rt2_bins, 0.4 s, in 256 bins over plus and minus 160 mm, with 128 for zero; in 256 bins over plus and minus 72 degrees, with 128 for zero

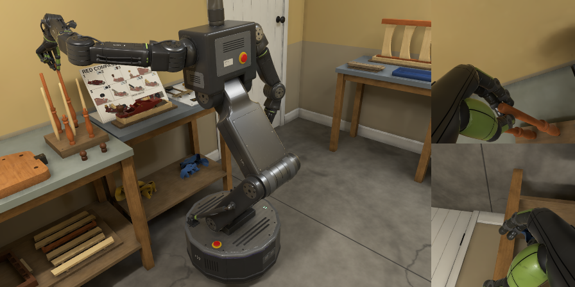R 181 -361 499, 81 -59 4, 15 13 -98, 70, tips 15 5 124, 24 89 125, 6 90 126, -10 40 66, -22 39 60. L 588 473 1097, 1 -3 -100, -96 -29 0, 3, tips 15 -36 124, 24 -59 126, 6 -50 124, -10 -43 56, -22 -42 51. Base. Camera -975 931 1443, 66 -58 -48, -69 -72 -7

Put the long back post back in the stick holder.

0 128 128 128 128 128 128 70 128 128 128 128 128 128 128 128 128 128 128 128 128 128 128 129 128 123 128 128 128 255 128 128 128 128 128 128 128 128 128 128 128 128 128 128 128 128 128 128
